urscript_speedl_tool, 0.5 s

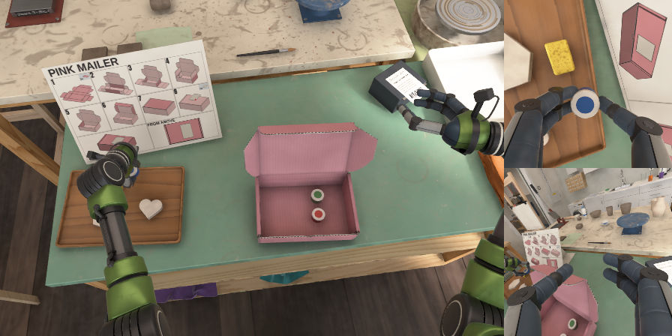R 312 609 436, -59 30 75, 81 20 55, 40, tips 0 -29 145, 12 28 147, -12 28 147. L -364 899 438, -16 96 24, 24 -20 95, 24, tips 0 19 143, 12 -21 146, -12 -23 146. Base. Camera 1828, -3 90 44, 100 3 0

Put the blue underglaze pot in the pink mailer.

speedl(in_tool([0.000, 0.000, -0.001, 0.00, 0.00, 0.00]), a=5) # right
rq_move(174) # right
set_thumb([0.000, 0.000, 0.000]) # right
set_index([0.000, 0.000, 0.000]) # right
set_middle([0.000, 0.000, 0.000]) # right
speedl(in_tool([-0.195, -0.015, -0.121, -0.20, -0.17, 0.89]), a=5) # left
rq_move(236) # left
set_thumb([0.000, -0.015, -0.011]) # left
set_index([0.000, 0.014, -0.008]) # left
set_middle([0.000, 0.014, -0.008]) # left
set_base([0.000, 0.000, 0.000])
